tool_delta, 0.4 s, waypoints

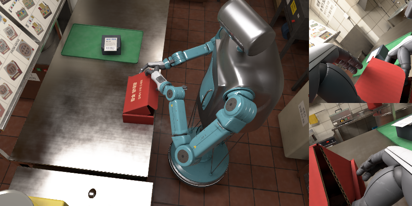R 3 1184 931, -49 47 -74, -83 0 55, 56, tips 17 11 124, 21 83 125, 4 82 125. L 41 1089 839, -29 87 40, 52 49 -70, 79, tips 16 0 124, 21 -94 126, 4 -94 125. Base. Camera 2115, 4 84 54, 100 -4 0

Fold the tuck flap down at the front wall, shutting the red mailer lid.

R499501500500500500501t498500500i500498500m500501500 L472491531500500500501t499500500i500500500m500500500 B500500500
